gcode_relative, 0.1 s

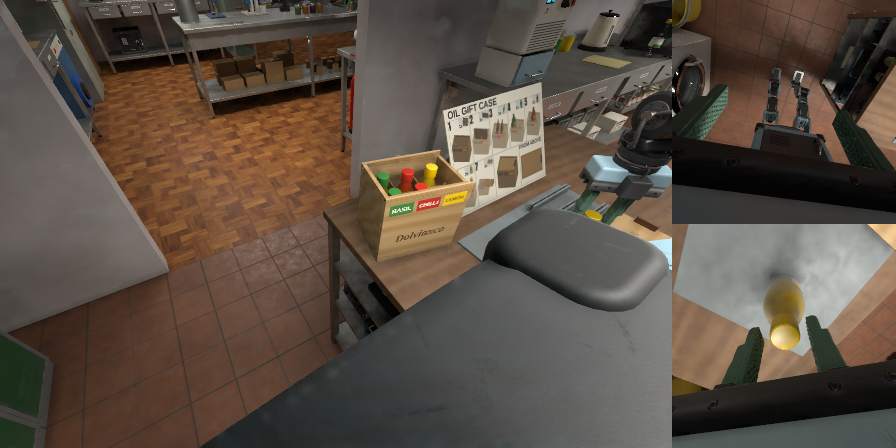R 176 -714 1041, -1 0 -100, -72 -69 1, 45. L 414 122 1383, 0 0 -100, 0 -100 0, 110. Base. Head -33 44. Camera 94 -45 1438, 60 -39 -70, -54 -84 0

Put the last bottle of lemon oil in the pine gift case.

T1 G91 G1 X-0.3 Y0.2 Z-0.8
